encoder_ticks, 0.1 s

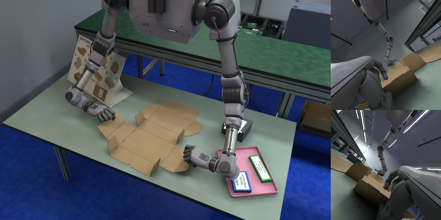R joints -15 25 65 110 -91 -128, 180 -229 51, 7 70 -71, 7 70 71, 20, tips 16 18 108, 22 61 109, 5 44 74, -11 40 66, -27 38 59. L joints -2 21 57 97 -101 -125, 223 214 51, -7 -70 -71, 7 71 -70, 19, tips 15 -18 108, 22 -61 110, 5 -43 74, -11 -40 66, -27 -38 59. Torso joints 657. Base. Camera 1083 508 1112, -69 -33 -65, -44 90 1
1881,2336,2783,3305,1013,596,20,16,18,108,22,61,109,5,44,74,-11,40,66,-27,38,59,2023,2282,2699,3155,899,620,19,15,-18,108,22,-61,110,5,-43,74,-11,-40,66,-27,-38,59,657,0,0,2048

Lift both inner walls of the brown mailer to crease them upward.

1881,2336,2783,3305,1013,596,17,16,17,109,22,56,109,5,43,74,-11,40,66,-27,38,59,2023,2281,2699,3155,899,620,17,15,-18,108,21,-56,110,5,-43,74,-11,-40,66,-27,-38,59,657,0,0,2048
